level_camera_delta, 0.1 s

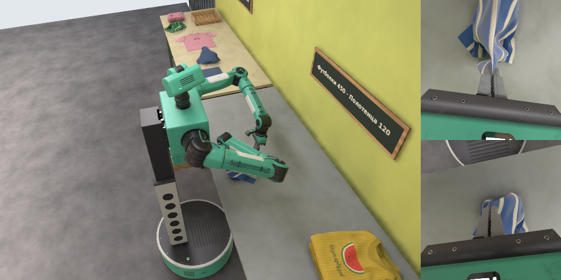R 13 1376 1267, 1 100 -1, -23 1 97, 2. L 199 1312 1329, -19 98 -5, -23 0 97, 3. Base. Camera 2297, -4 68 74, 100 6 0

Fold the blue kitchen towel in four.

R496508499500500501514 L492502499500500501502
